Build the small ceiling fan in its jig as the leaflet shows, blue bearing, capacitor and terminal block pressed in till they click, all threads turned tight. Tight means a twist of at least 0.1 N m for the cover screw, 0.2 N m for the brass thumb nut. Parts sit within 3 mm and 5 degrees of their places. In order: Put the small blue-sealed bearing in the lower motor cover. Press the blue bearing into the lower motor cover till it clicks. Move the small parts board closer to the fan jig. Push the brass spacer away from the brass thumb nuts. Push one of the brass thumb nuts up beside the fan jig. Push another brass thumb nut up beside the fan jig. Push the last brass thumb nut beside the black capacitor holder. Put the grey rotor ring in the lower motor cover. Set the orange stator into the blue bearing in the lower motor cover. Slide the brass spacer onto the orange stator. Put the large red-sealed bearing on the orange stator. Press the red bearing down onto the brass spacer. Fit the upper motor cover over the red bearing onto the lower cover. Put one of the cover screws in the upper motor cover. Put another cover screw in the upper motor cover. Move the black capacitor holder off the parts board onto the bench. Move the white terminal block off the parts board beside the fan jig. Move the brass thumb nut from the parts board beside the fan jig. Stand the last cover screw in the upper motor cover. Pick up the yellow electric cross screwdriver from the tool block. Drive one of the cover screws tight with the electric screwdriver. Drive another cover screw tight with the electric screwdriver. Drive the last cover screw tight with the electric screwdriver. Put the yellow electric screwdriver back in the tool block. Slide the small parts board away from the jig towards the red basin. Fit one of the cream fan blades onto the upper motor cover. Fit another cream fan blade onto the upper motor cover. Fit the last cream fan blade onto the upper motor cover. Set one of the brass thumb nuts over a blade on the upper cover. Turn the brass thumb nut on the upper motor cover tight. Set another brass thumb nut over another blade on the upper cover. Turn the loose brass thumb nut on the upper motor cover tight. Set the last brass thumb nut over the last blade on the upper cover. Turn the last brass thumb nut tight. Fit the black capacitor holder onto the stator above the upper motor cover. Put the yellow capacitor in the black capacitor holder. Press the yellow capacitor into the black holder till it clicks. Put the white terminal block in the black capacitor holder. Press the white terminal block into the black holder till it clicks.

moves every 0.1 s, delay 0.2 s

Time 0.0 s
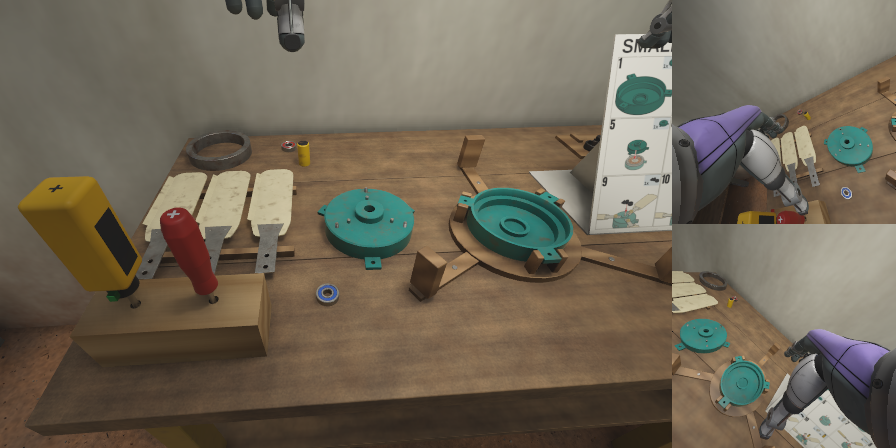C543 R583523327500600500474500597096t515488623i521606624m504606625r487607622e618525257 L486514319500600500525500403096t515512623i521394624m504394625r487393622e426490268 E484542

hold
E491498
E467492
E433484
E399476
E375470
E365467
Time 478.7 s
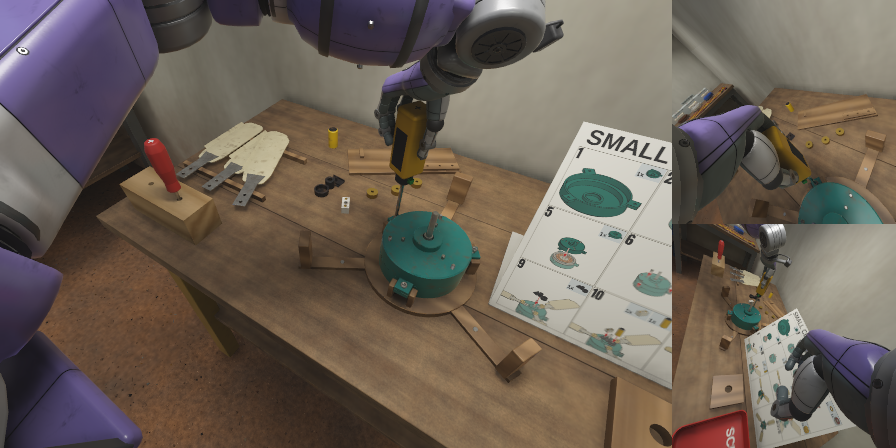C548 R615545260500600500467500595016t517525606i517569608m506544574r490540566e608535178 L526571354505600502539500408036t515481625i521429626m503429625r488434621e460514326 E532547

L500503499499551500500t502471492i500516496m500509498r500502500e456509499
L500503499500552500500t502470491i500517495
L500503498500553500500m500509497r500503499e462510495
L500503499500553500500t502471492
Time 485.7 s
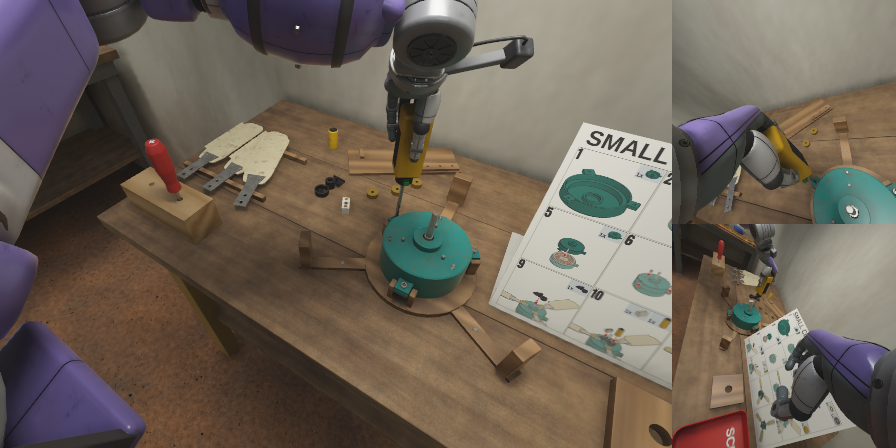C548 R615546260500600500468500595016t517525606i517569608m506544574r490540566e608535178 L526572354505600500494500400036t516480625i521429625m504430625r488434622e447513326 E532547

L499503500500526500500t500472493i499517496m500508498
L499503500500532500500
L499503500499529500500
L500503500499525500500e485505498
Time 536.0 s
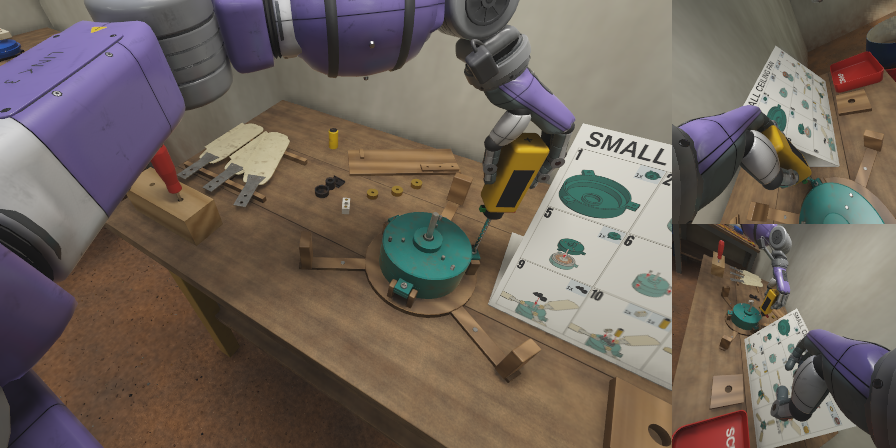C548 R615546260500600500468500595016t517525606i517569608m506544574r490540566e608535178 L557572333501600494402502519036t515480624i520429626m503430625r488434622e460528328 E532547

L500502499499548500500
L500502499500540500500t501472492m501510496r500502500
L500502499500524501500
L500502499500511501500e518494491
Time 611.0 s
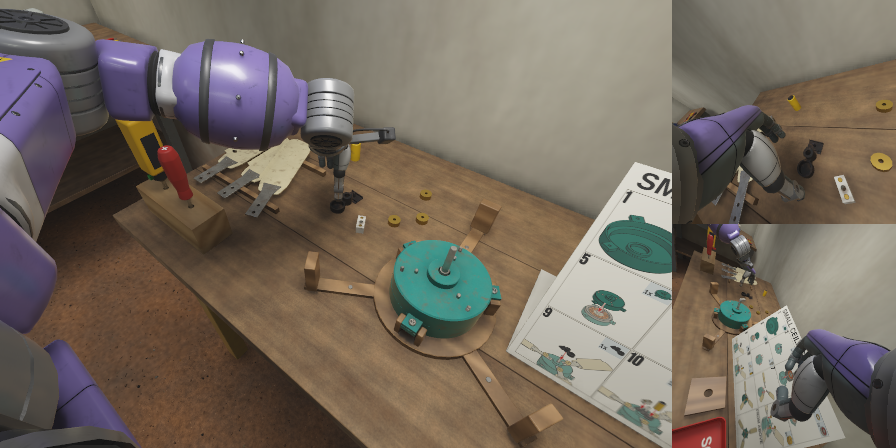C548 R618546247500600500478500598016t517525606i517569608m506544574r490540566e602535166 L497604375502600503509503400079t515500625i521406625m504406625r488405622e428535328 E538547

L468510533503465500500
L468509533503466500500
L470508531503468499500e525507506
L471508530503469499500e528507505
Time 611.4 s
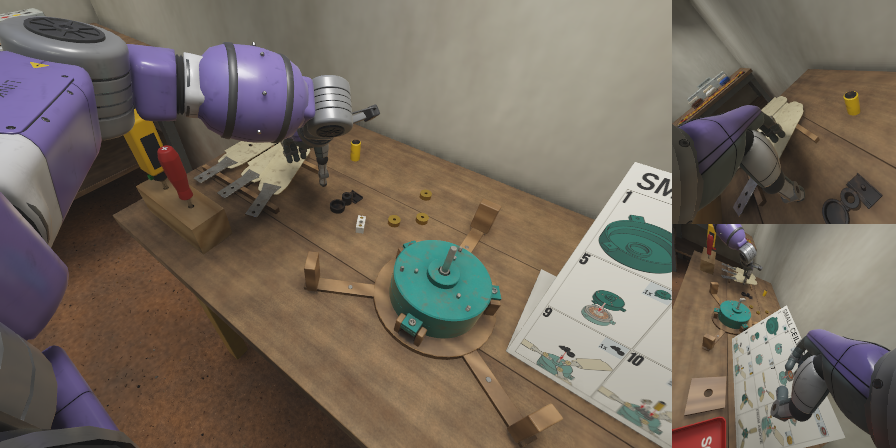C548 R618546247500600500478500598016t517525606i517569608m506544574r490540566e602535166 L484608389500600508556506418080t515500624i521405625m504406625r488405622e435538330 E538547

L476506526503473500500
L480506522502478500500
L485505517502484500500
L489503512502488500500
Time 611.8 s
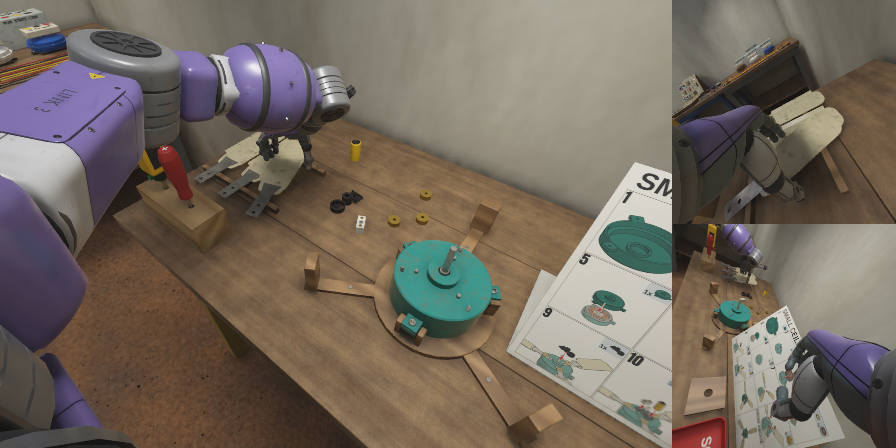C548 R618546247500600500478500598016t517525606i517569608m506544574r490540566e602535166 L472611402498599511586507450080t515500624i521405625m504406625r488405622e446541332 E538547

L494501506501493500500
L497501502
L499500501
hold
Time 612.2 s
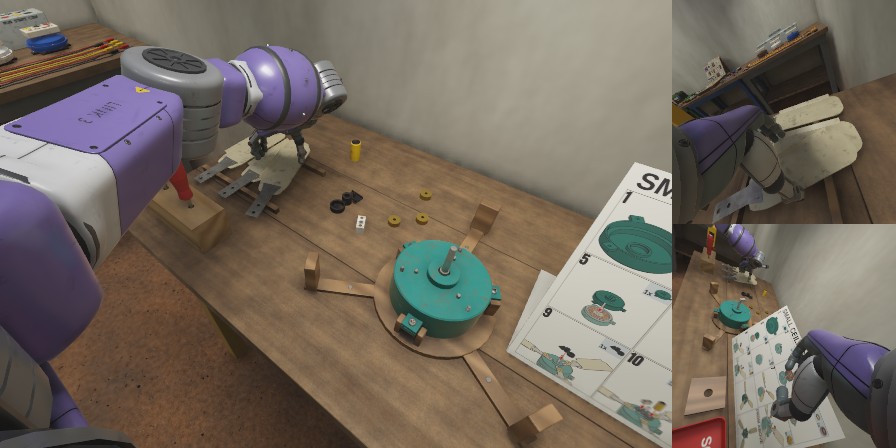C548 R618546247500600500478500598016t517525606i517569608m506544574r490540566e602535166 L467612407496599512594508467080t515500624i521405625m504406625r488405622e454545332 E538547

hold
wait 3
L501508500
L501515500
L502516500
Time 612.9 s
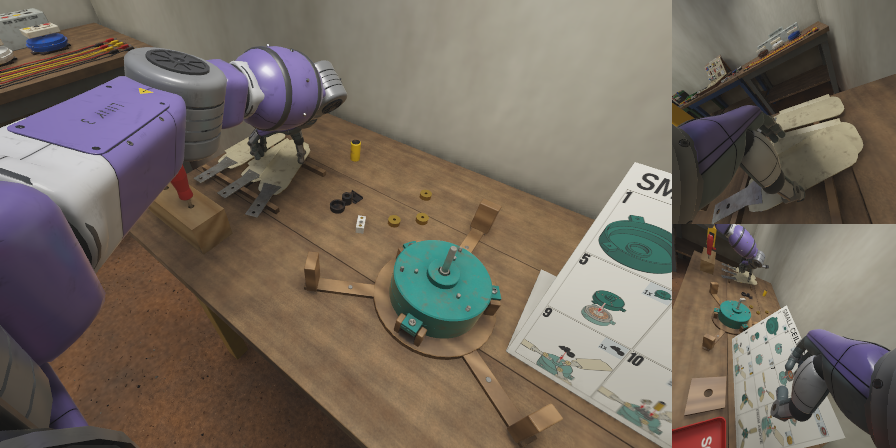C548 R618546247500600500478500598016t517525606i517569608m506544574r490540566e602535166 L467612408496599512594508467080t515500624i521405625m504406625r488405622e455545332 E538547

L501511500
L503507499
L506504498500502500500
L509501496500506500500
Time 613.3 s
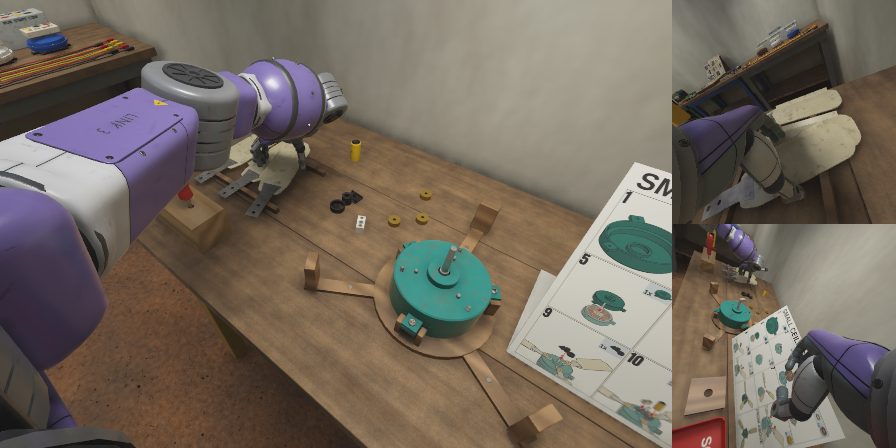C548 R618546247500600500478500598016t517525606i517569608m506544574r490540566e602535166 L467618408496599512594508467080t515500624i521405625m504406625r488405622e458548331 E538547

L511500495500510500500
L512500494500512500500
L512500494500513500500
L512500493500513500500
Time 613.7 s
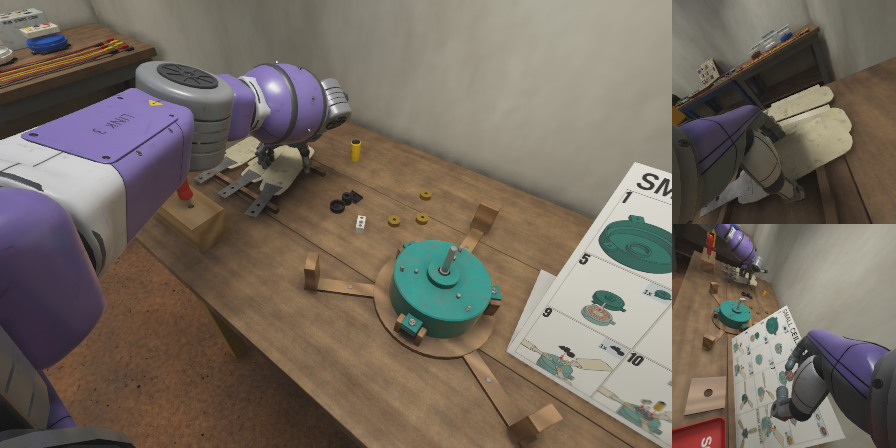C548 R618546247500600500478500598016t517525606i517569608m506544574r490540566e602535166 L471619406497599512591508460080t515500624i521405625m504405625r488405622e455548332 E538547

L512500493500513499500e486492500
L510501493500513500500
L509501493500511500500
L506500495500507500500
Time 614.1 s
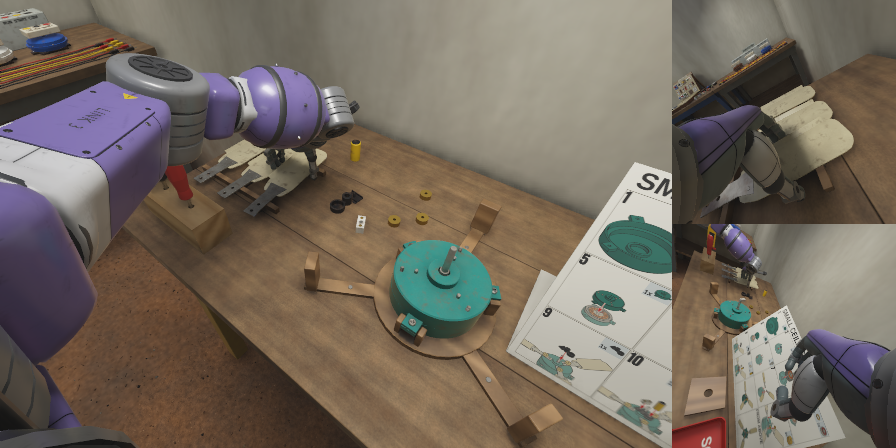C548 R618546247500600500478500598016t517525606i517569608m506544574r490540566e602535166 L476619403499599513582508444080t515500624i521405625m504405625r488405622e449546332 E538547

L501497498500504499500i500501500
L495492494
L491487488
L489486485
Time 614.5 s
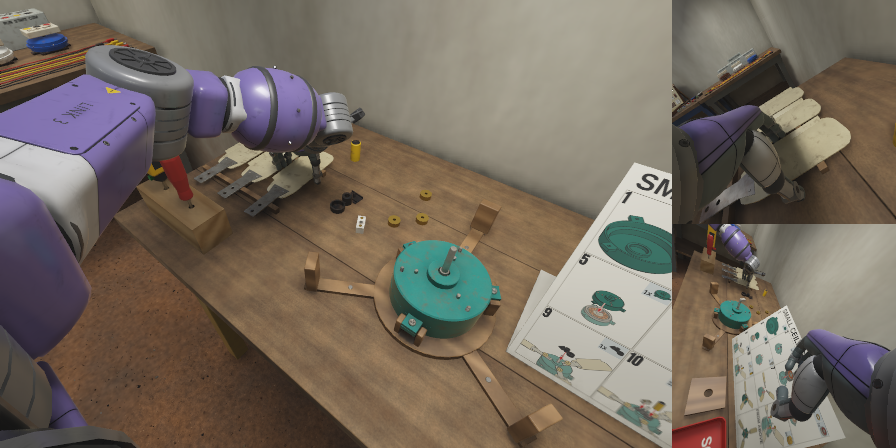C548 R618546247500600500478500598016t517525606i517569608m506544574r490540566e602535166 L478619401500599513575508434080t515500624i521405625m504405625r488405622e445544332 E538547

L491488487
L495493492
L498498497
hold
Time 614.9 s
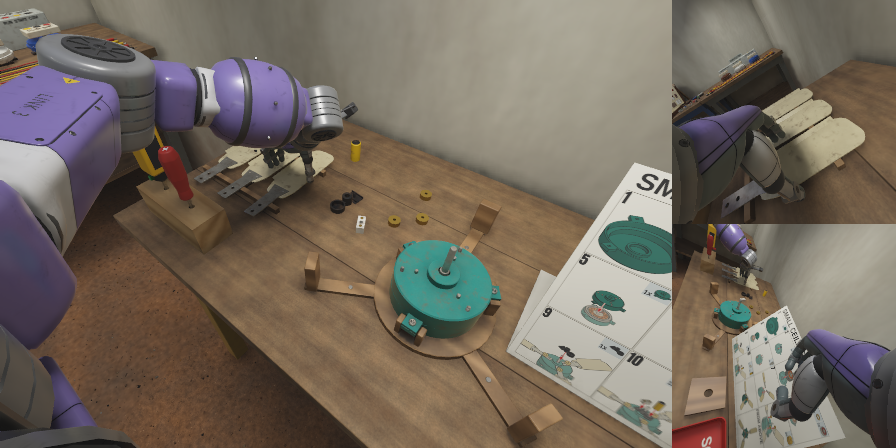C548 R618546247500600500478500598016t517525606i517569608m506544574r490540566e602535166 L475614396501599513575508434080t515500624i521406625m504405625r488405622e437541331 E538547

hold
hold
L500500500
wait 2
L500505501500498501500
L500510502499495501500
L501513502499494500500
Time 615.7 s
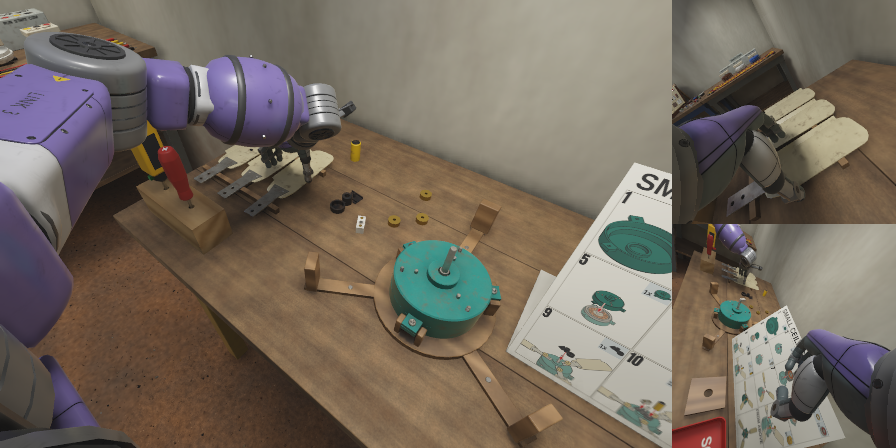C548 R618546247500600500478500598016t517525606i517569608m506544574r490540566e602535166 L474613395501599513575508434080t515500624i521406625m504405625r488405622e436541330 E538547

L501512502500495500500
L501512501
L500510500
L501508499
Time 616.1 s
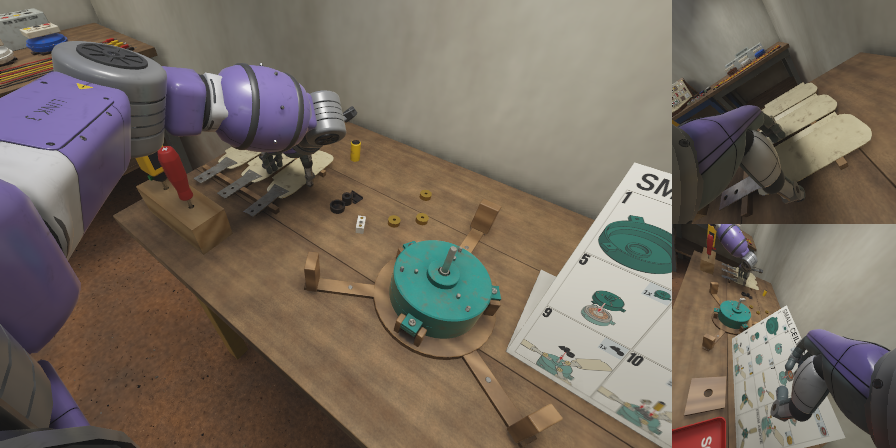C548 R618546247500600500478500598016t517525606i517569608m506544574r490540566e602535166 L474618396500599512579508440080t515500624i521406625m504405625r488405622e440543331 E538547

L501506499t500497500i500501500r500502500
L500503500t500496500i500503500m500501500r500506500e502498501
L499500501t500491501i500506501m500503500r500502500
L499499501t500485501i500510501m500506500
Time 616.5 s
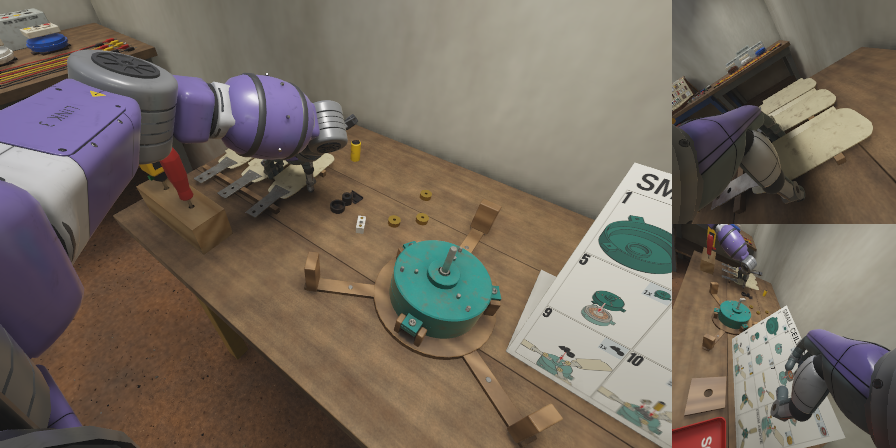C548 R618546247500600500478500598016t517525606i517569608m506544574r490540566e602535166 L475621396499599512580508440079t515500624i521406625m504405625r488406622e442545331 E538547

Lt500502500i501500500m500502500r500499500
Lm500502500r500503500
Lt500505499i500498500m500506500r500509500
Lm500511500r500511500
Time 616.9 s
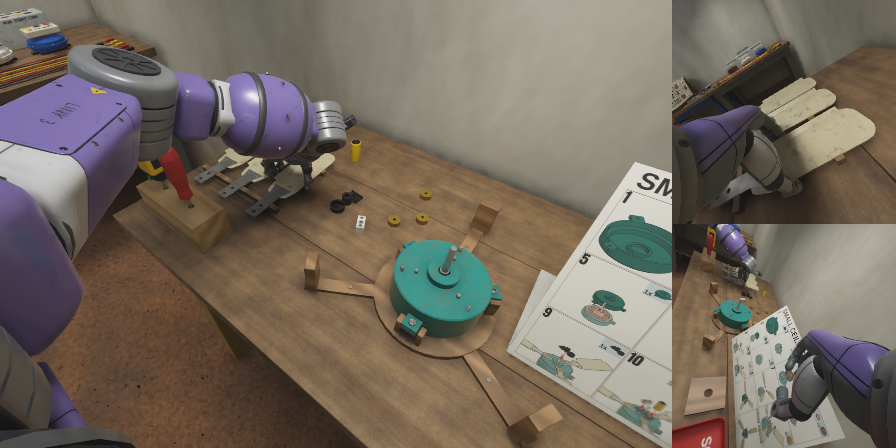C548 R618546247500600500478500598016t517525606i517569608m506544574r490540566e602535166 L474621396499599512580508440068t515493625i521410626m504410625r488408622e442544331 E538547

Lt500495500i499503500m500501500r500503500
Lt500488500i500508500m500498500r500501500
Lt500483500i500510500m500498499
hold
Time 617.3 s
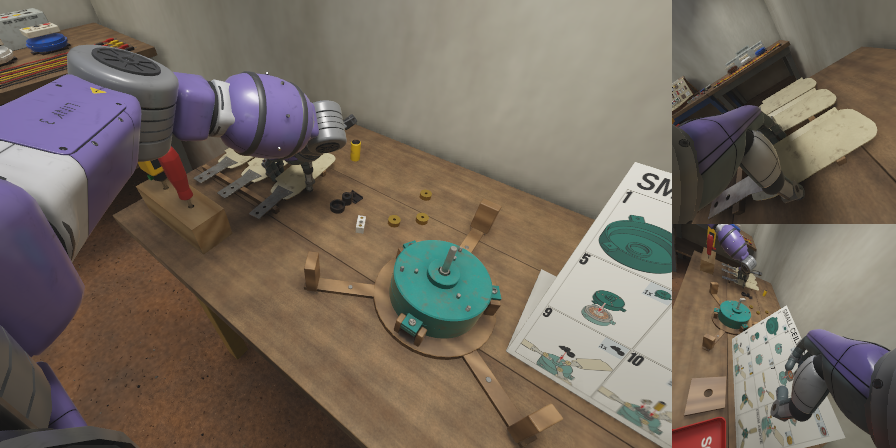C548 R618546247500600500478500598016t517525606i517569608m506544574r490540566e602535166 L474621396499599512580508440071t515498624i521409626m504417625r488416622e442544331 E538547

Lt500485500i500510500m500505500r500503500
hold
Lt501486499
Lm500502500
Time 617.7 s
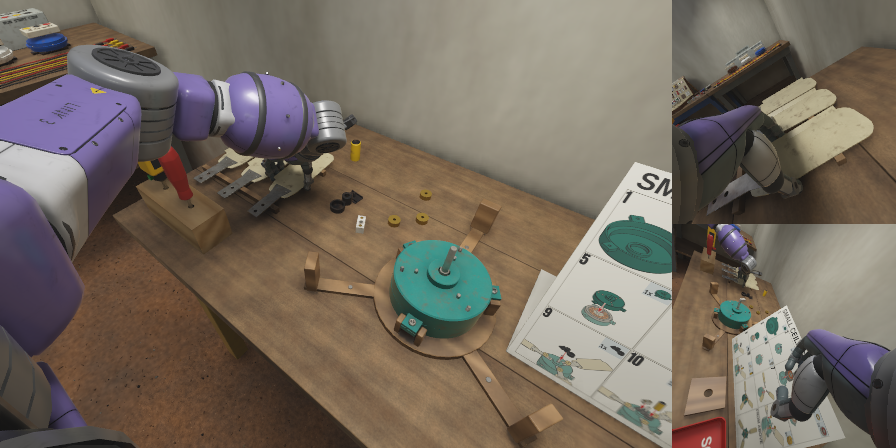C548 R618546247500600500478500598016t517525606i517569608m506544574r490540566e602535166 L474621396499599512580508440064t515492625i521412625m504415625r487414622e442544331 E538547

L500499500
L500495500
L500489500
L500478500
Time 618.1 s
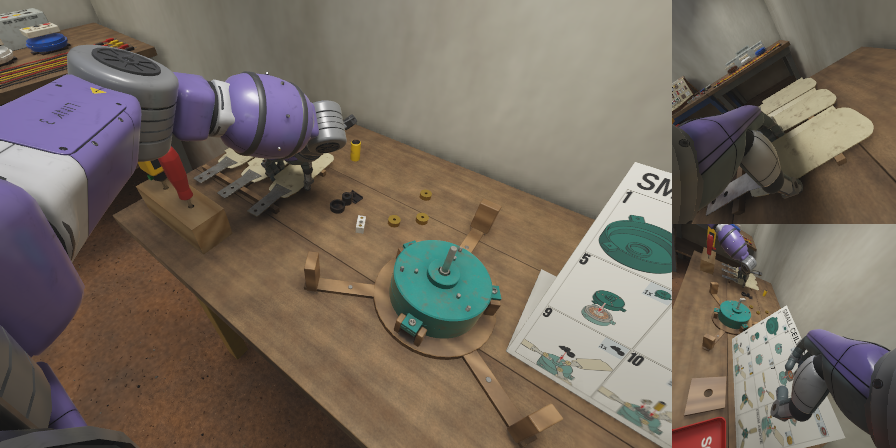C548 R618546247500600500478500598016t517525606i517569608m506544574r490540566e602535166 L474621396499599512580508440063t516492624i521412625m504416625r487415622e442544331 E538547

L501468499i499511500r500502500
L504460495500503500500
L509458488500506500500
L515467478500512500500r500502500e482483496
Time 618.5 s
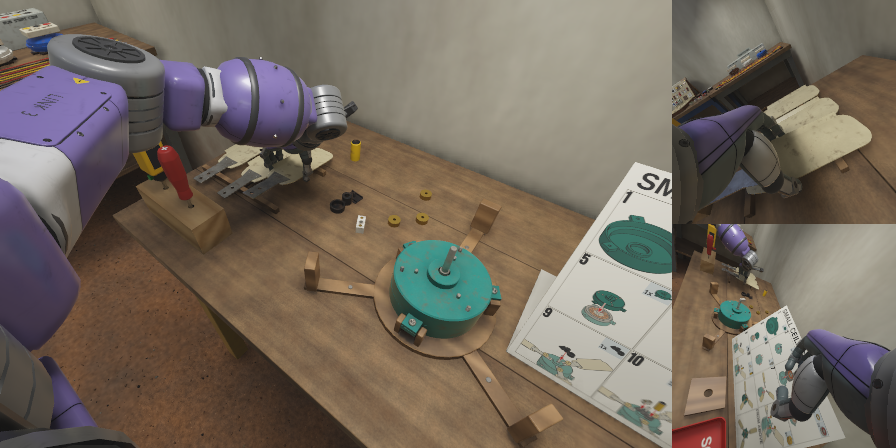C548 R618546247500600500478500598016t517525606i517569608m506544574r490540566e602535166 L474613396499599512580508440062t515492624i521412625m504417625r488417622e439541331 E538547

L521478469500516500500e484487496
L524486464499519500500e487492496
L526489463499519500500
L526489464499519500500
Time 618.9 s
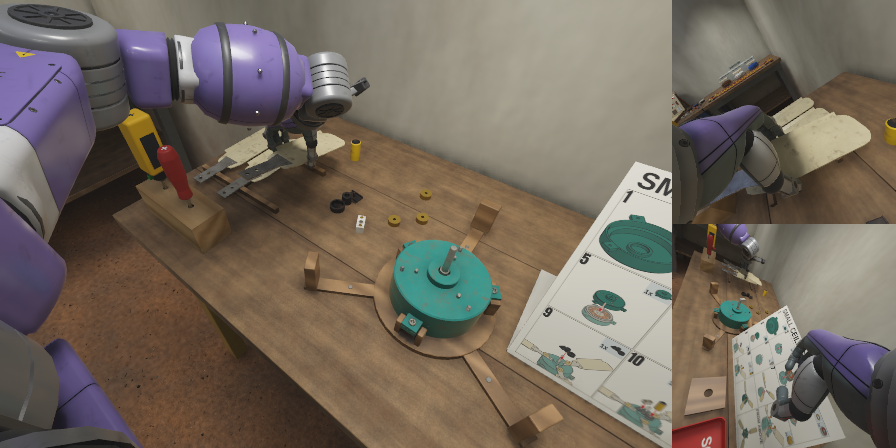C548 R618545246500600500478500598016t517525606i517569608m506544574r490540566e602535166 L480599387501599513569508429062t515492624i521412625m504417625r487419622e432534330 E538547

L526490464500519500500
L525489465500519500500
L525490464499520500500e497495499
L525489464499520500500e501493500
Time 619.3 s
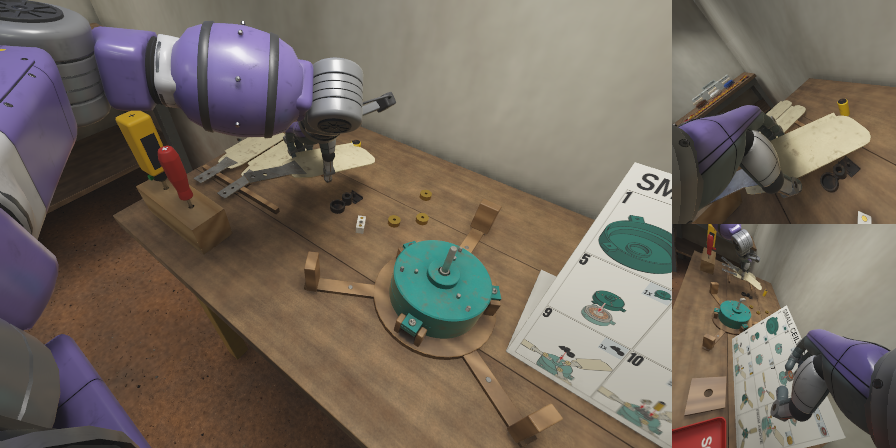C548 R618546247500600500478500598016t517525606i517569608m506544574r490540566e602535166 L491594372504599512547508412062t515492624i521412625m504417625r488419622e428533328 E538547

L526489463499519499500
L526489464499519499500
L526489464500519500500
L525490465500519500500
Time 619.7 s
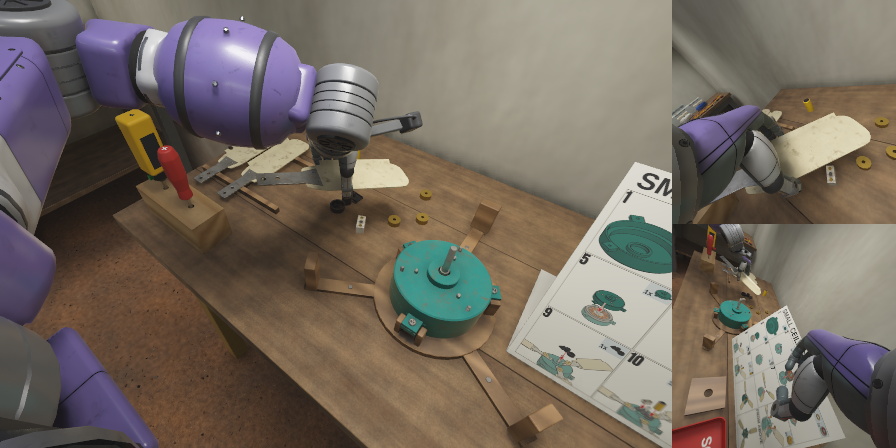C548 R618546247500600500478500598016t517525606i517569608m506544574r490540566e602535166 L501590357507599510521508403062t515492624i521412625m504417625r487419622e428531328 E538547

L525490465499519500500e511494503
L525489464499519500500e511492504
L525489465500519500500e515492504
L525490464500520500500e516494504
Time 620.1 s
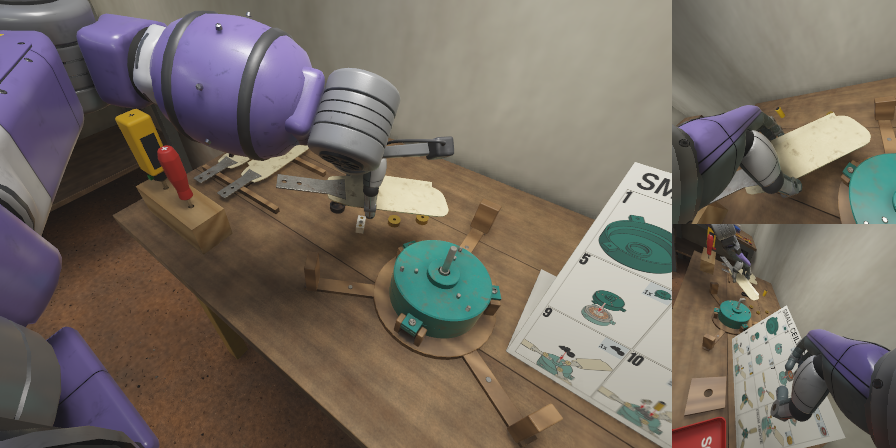C548 R618546247500600500478500598016t517525606i517569608m506544574r490540566e602535166 L511586341510599507493508401062t515492624i521412625m504417625r487419622e432530330 E538547

L526488464499520499500e518491503
L525490464499519500500
L526489464500519500500t502487500r500501500
L526489463500519500500
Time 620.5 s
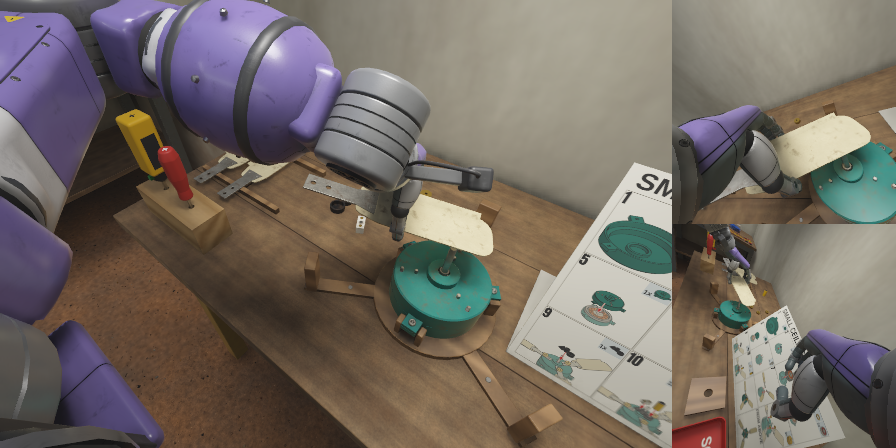C548 R618546247500600500478500598016t517525606i517569608m506544574r490540566e602535166 L522581326511599504466508406062t515492624i521412625m504417625r487419622e438527331 E538547

L526489464499519499500
L526489464499520499500e524491501
L525489465500519500500e525489501
L525489464500519500500e528489499
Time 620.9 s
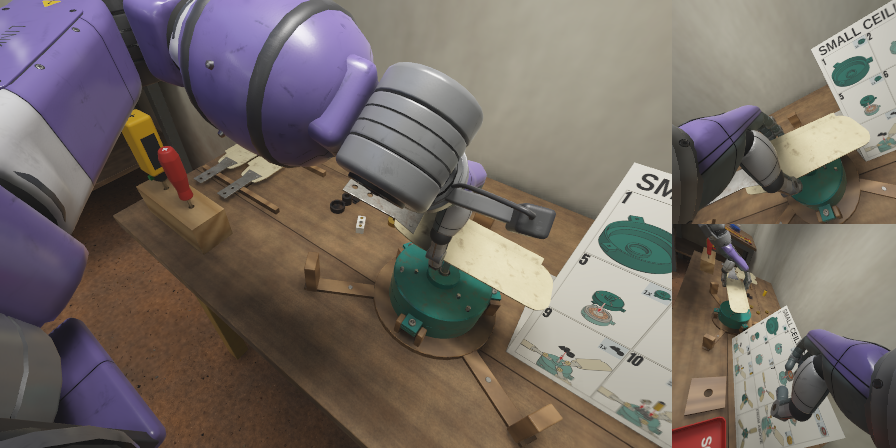C548 R618546247500600500478500598016t517525606i517569608m506544574r490540566e602535166 L532577310512599501442508419062t516492625i521412625m504418625r487420622e449524332 E538547

L526488464499519500500e528492499
L526490464499519500500e529492496
L526493464499520499500e529495495
L523504468500518499500e528501496
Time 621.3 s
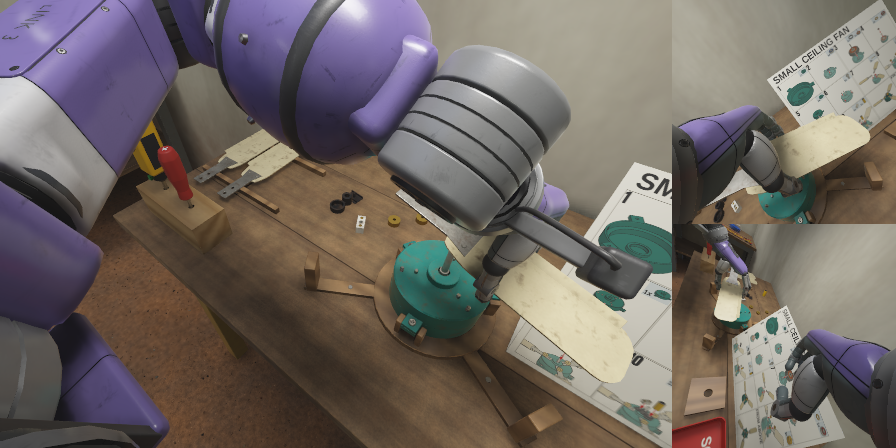C548 R618546247500600500478500598016t517525606i517569608m506544574r490540566e602535166 L542572295512599497422507438062t516492625i521412625m504418625r487420622e460520332 E538547

L520517472500515499500
L513533482500510500500
L506543491
L501546498e505533502
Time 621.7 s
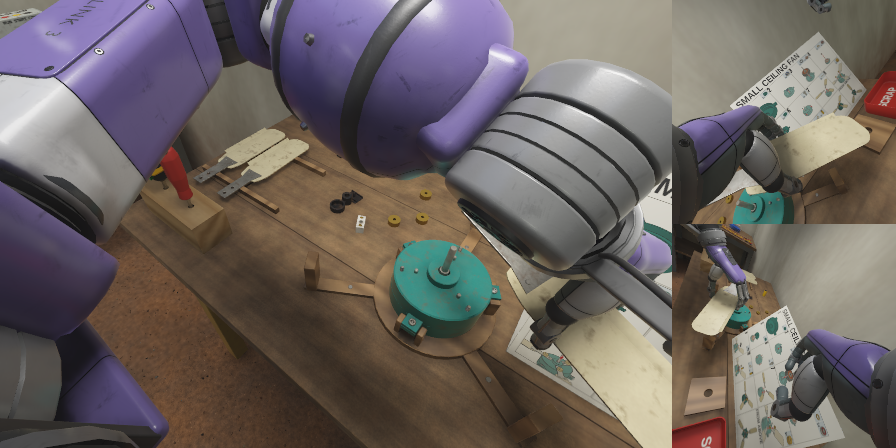C548 R618545247500600500478500598016t517525606i517569608m506544574r490540566e602535166 L552573281511599494409508460062t516492625i521412625m504418625r487420622e472520330 E538547

L500543500499500499500e502528501
L500536500
L500525500
L500512500
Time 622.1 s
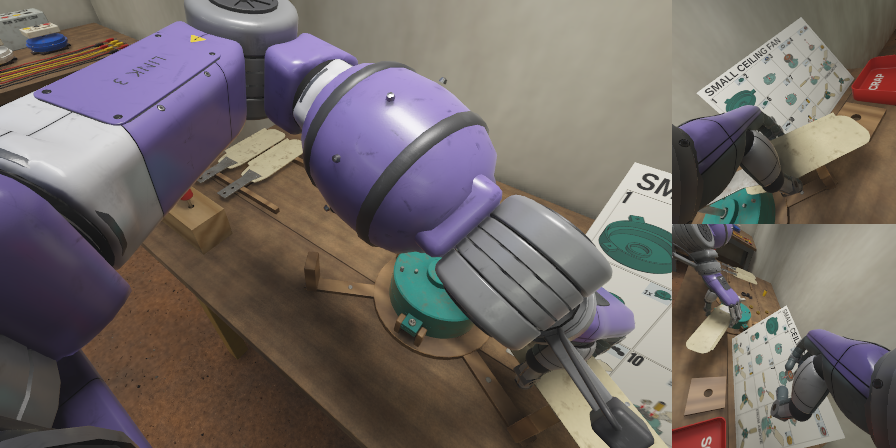C548 R618546246500600500478500598016t517525606i517569608m506544574r490540566e602535166 L553592279511599493407507464062t516492625i521412625m504418625r487420622e476532330 E538547

L499504500
hold
hold
hold
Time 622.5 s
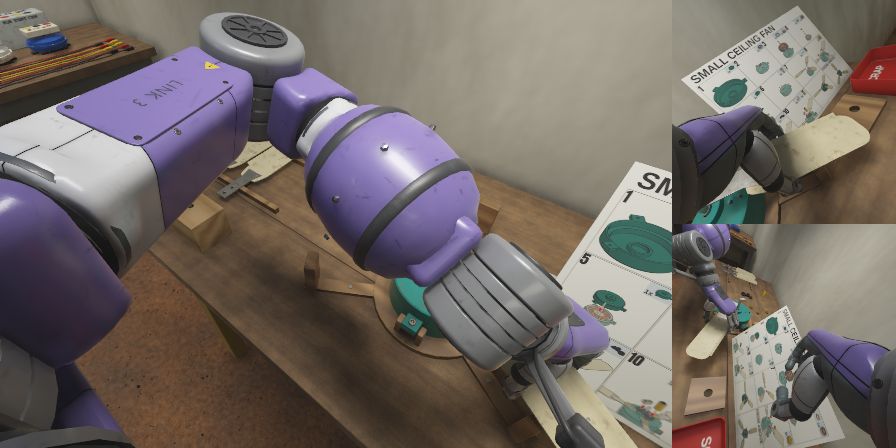C548 R618545246500600500478500598016t517525606i517569608m506544574r490540566e602535166 L553598279511599493407508464062t516492625i521412625m504418625r487420622e476537330 E538547

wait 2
E492501
E469505
E436511
E402516
E379520
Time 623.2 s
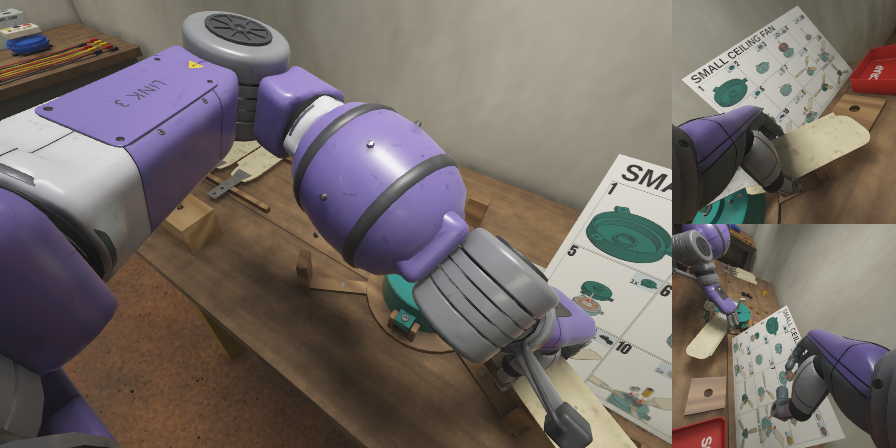C549 R617545254500600500472500596016t517525606i517569608m506544574r490540566e606535173 L550598282511599494409508458062t516492625i521412625m504418625r487420622e470537328 E535547

E370522
E378521
E402517
E436511
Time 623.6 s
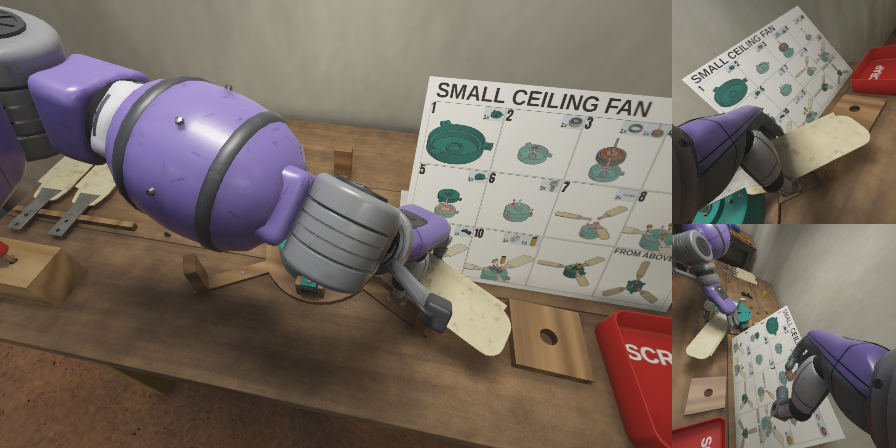C553 R590543309500600500430500572016t517525606i517569608m506544574r490540566e619533232 L518596303513599500440508421062t516492625i521412625m504418625r487420622e426535306 E507552

hold
hold
hold
hold
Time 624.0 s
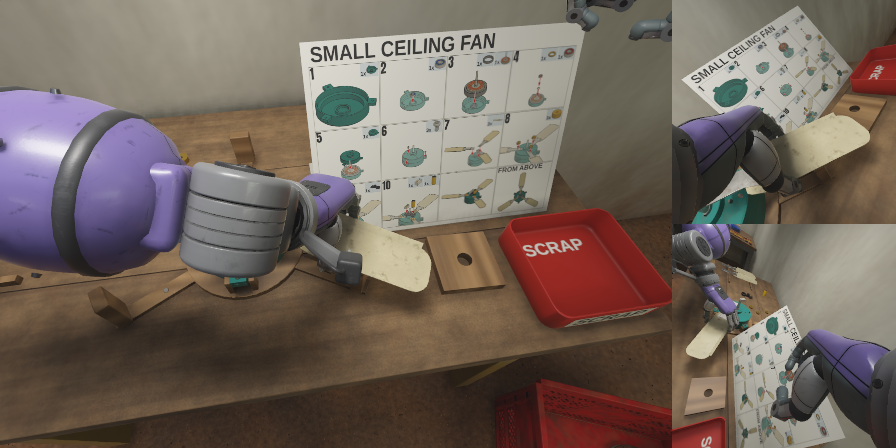C556 R565542333500600500413500549016t517525606i517569608m506544574r490540566e613532267 L497595307513599503464508407062t516492625i521412625m504418625r487420622e408534284 E491555

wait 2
L500502500499501498500
L499504501497502496500
L498506501496502494500
L499506500496501494500
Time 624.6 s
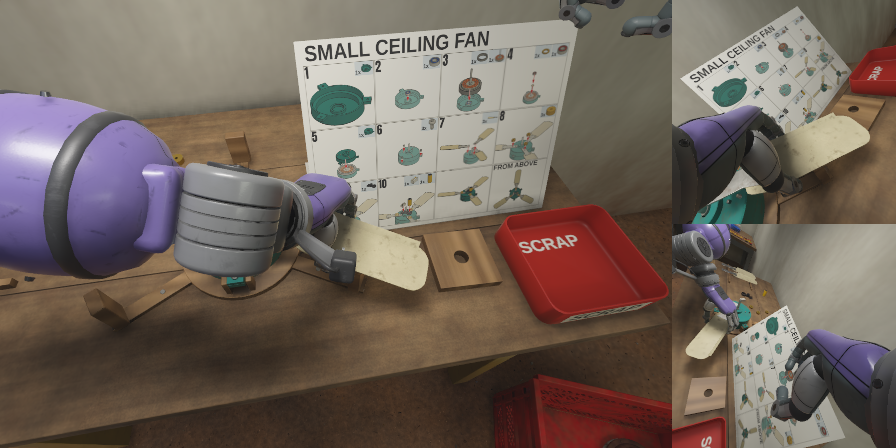C556 R564542333500600500413500549016t517525606i517569608m506544574r490540566e613532268 L497596307514599502464507407062t516492625i521412625m504418625r487420622e407535283 E491555

L499507500496501494500
L499507500496502494500
L499507500497502495500
L500507500498501497500
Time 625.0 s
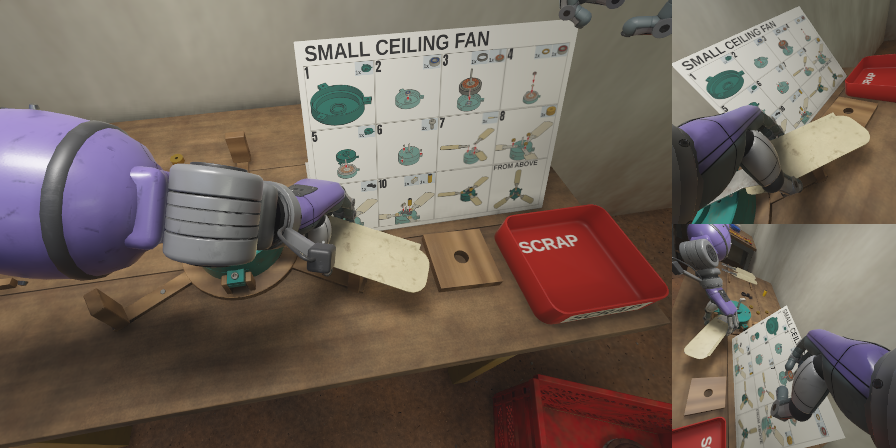C556 R564542333500600500413500549016t517525606i517569608m506544574r490540566e613532268 L497599307522597496463505407062t516492625i521412625m504418625r487420622e403537280 E491555

L500507500499500498500
L500507500
L500507500
L500507500
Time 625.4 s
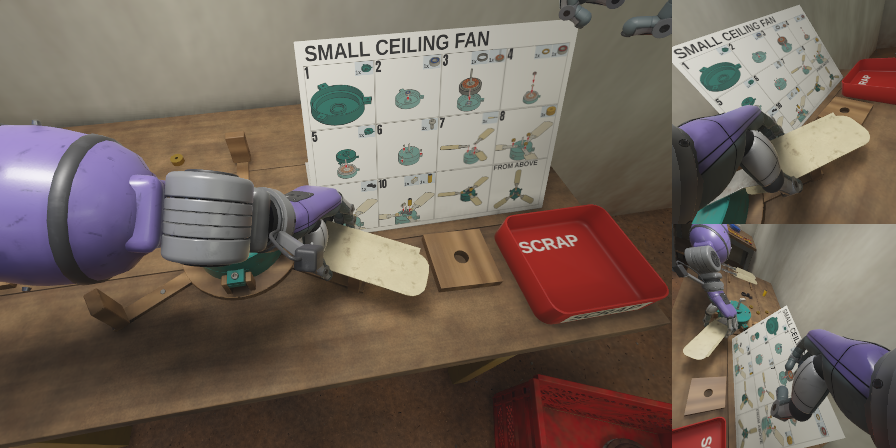C556 R564542333500600500413500549016t517525606i517569608m506544574r490540566e613532267 L497602306527596493461504408062t516492625i521412625m504418625r487420622e401540278 E491555

L500505500
hold
hold
hold
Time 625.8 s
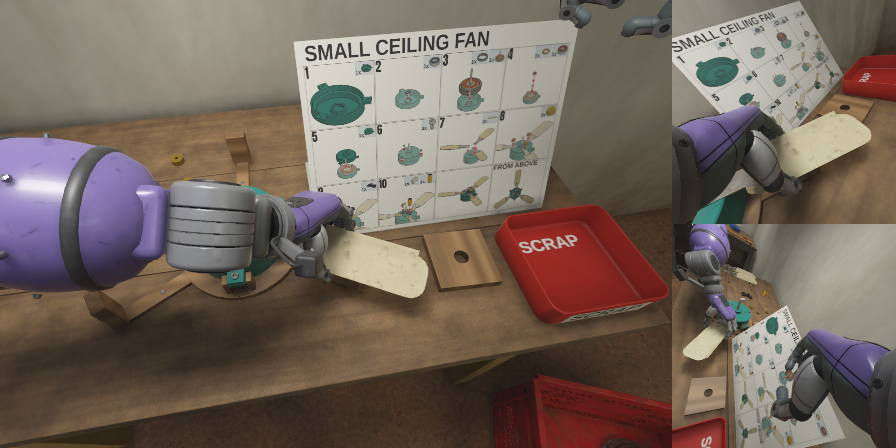C556 R564542333500600500413500549016t517525606i517569608m506544574r490540566e613532268 L497604307527596493461504408061t516491625i521412625m504418625r487420622e401542278 E491555

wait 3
Lt500494500i500506500
Lt501500500i500501500
Lt500501500i500499500m500499500r500499500
Lt500501500i500498500m500498500r500498500
Lt500502500i500498500m500497500r500497500
Lt500502500i500497500m500496500r500496500
Lt500508500i500492500m500489500r500487500
Lt499507500i500494500m500490500r500487500
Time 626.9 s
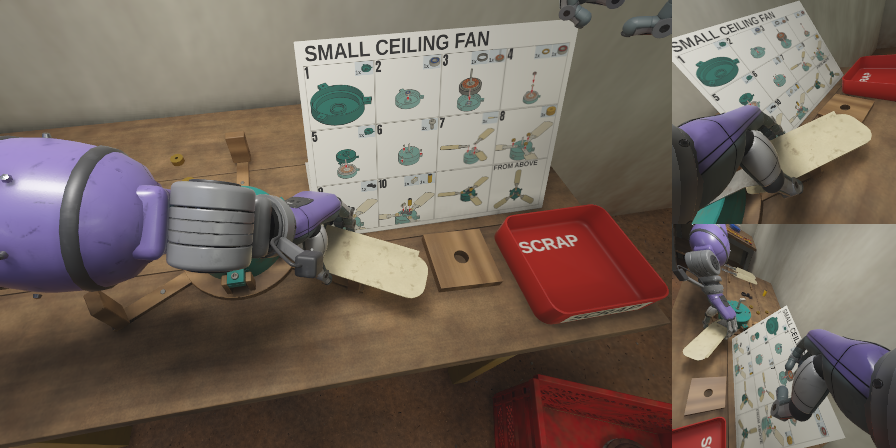C556 R564542333500600500413500549016t517525606i517569608m506544574r490540566e613532268 L497604307527596493461504408066t516494625i521410625m504416625r487418622e401542278 E491555

Li500498500
hold
L500496500e501494501
L500490500e500489502
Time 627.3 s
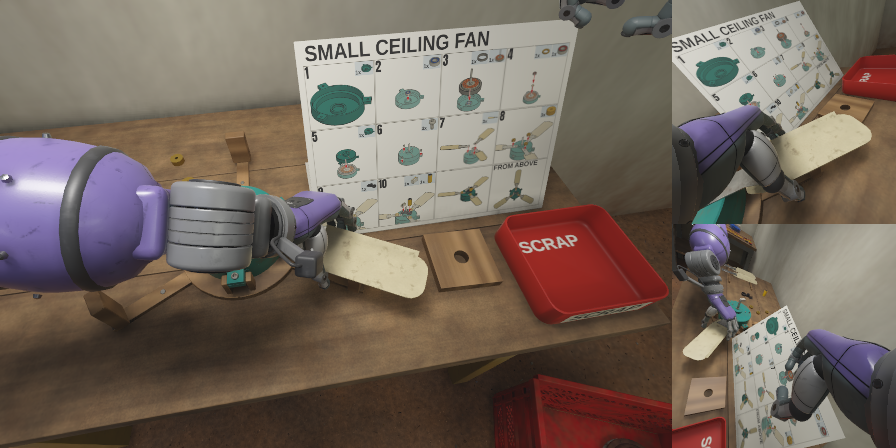C556 R564542333500600500413500549016t517525606i517569608m506544574r490540566e613532268 L497604307527596493461504408082t515501625i521403625m504405625r487405622e401542278 E491555

L500485500
L500485499
L500488500
hold
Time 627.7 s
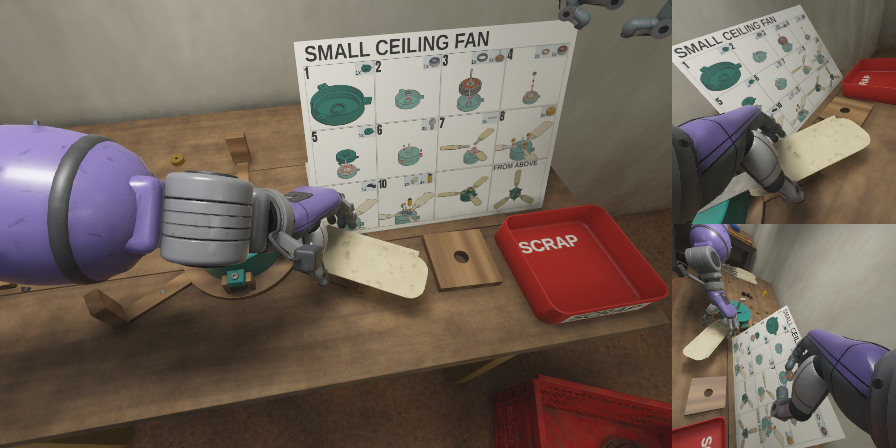C556 R564543333500600500413500549016t517525606i517569608m506544574r490540566e613532267 L497600307527596493462504408082t515501625i521404625m504405625r487404622e401539278 E491555

L500499500
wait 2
E508498
E530493
E563486
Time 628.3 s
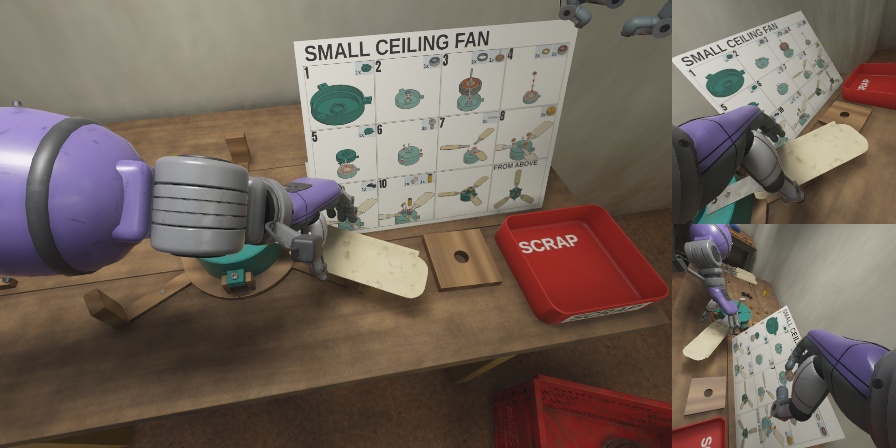C556 R564542333500600500413500549016t517525606i517569608m506544574r490540566e613532268 L497597307527596493462504408082t515501625i521404625m504405625r487404622e400537278 E491555

E597478
E624472
E638469
E638469
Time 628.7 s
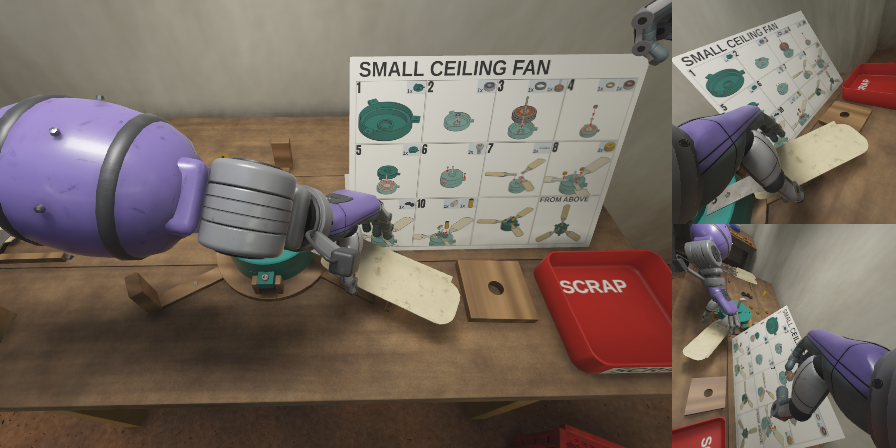C553 R583543317500600500424500565016t517525606i517569608m506544574r490540566e618533243 L512598304525596488444504417082t515501625i521404625m504405625r487404622e412538296 E502552

E623473
E593479
E556488
hold
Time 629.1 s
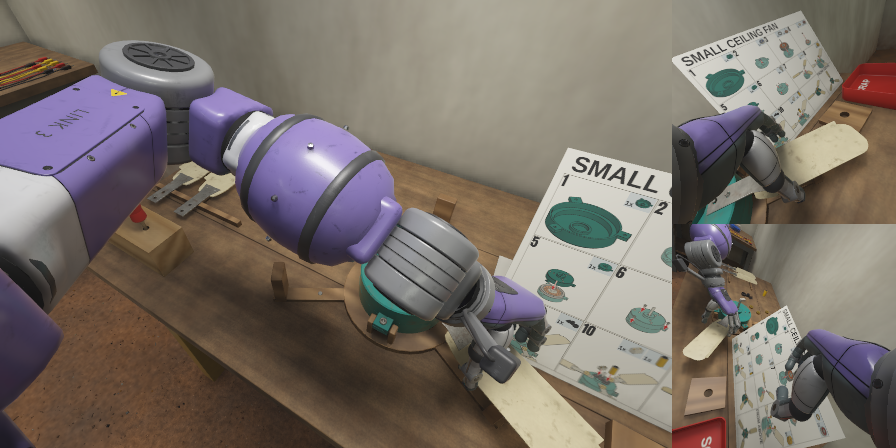C546 R616546255500600500471500596016t517525606i517569608m506544574r490540566e606536173 L549601282514596476408504460082t515501625i521404625m504405625r487404622e460540329 E534545

hold
hold
hold
hold
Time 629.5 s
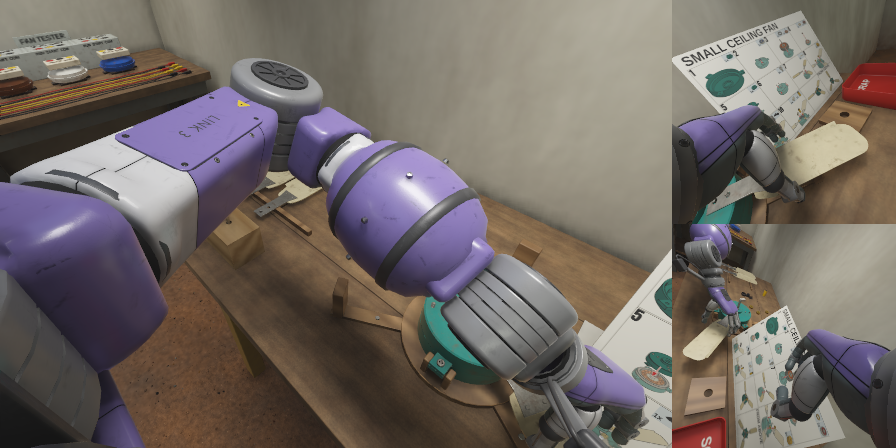C544 R619547231500600500490500599016t517525606i517569608m506544574r490540566e593537153 L559602271509596474402504479082t515501625i521404625m504405625r487404622e480541334 E545543

hold
L500490500t500501500r500501500
L500478500t500497500i500503500m500502500
L500464500t500499500i500501500m500501500
L499455502t500497500i500502500m500501500e497466500
